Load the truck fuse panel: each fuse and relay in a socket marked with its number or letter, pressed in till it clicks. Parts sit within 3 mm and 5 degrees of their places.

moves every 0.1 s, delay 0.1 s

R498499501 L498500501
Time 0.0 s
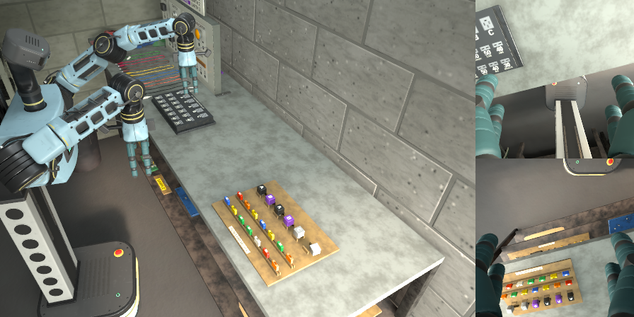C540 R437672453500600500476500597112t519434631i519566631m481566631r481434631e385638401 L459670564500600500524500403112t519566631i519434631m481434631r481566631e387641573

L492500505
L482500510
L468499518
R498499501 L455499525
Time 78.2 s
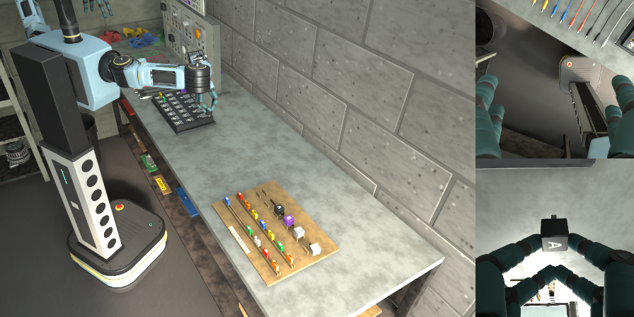C540 R473718602524589461587498550019t518482629i519518630m481505626r481496626e471654552 L339647695500600500585500447112t519566631i519434631m481434631r481566631e272617667

R466500563
R466500563
R466500563e486498568
R466499563e480497567
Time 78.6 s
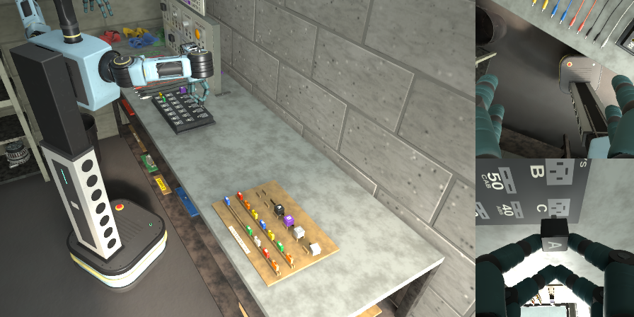C540 R462718623524589460587499550019t518482629i519518630m481505626r481496626e469653576 L339647695500600500585500447112t519566631i519434631m481434631r481566631e272617667

R466499562
R467500561
R469501556
R473502550
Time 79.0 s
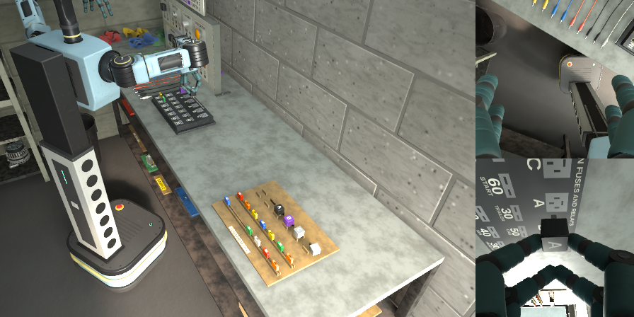C540 R451718643524589460587499550019t518482629i519518630m481505626r481496626e460653596 L339647696500600500585500447112t519566631i519434631m481434631r481566631e272617667

R477503541
R482505532
R488506522i499455466
R492507514i499455466
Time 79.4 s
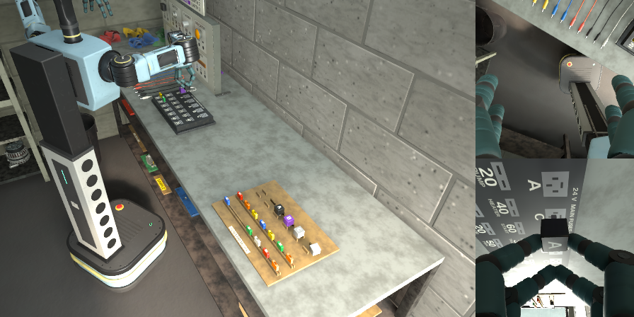C540 R443720657524589460587499550019t518482629i519518630m481505626r481496626e451656607 L338647696500600500585500447112t519566631i519434631m481434631r481566631e272617667

Ri499455466
Ri499455466
Ri499455466
R500500499501500500500t500529485i499455466
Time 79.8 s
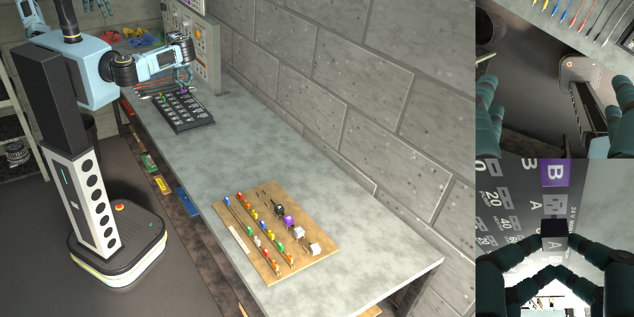C540 R442721660524589461587499550019t518482630i519518630m481505626r481496626e450657609 L338647696500600500585500447112t519566631i519434631m481434631r481566631e272617667

Ri499455466
Ri499455466
R501503498501500500500i499455466
R501510498i499455466
R501515498501500499500i499455465
R501517498501500499500i499455465
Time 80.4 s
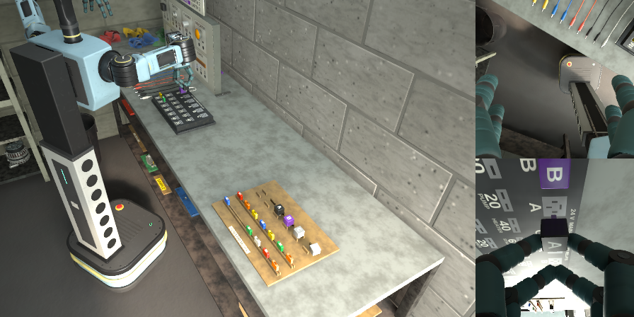C540 R442723660524589462587498550019t518482630i519518630m481505626r481496626e450658609 L338647696500600500585500447112t519566631i519434631m481434631r481566631e272617667

R500515498i499455465e498503501
R500511498i498455466
R500508499i498455466
R500507499i498455465
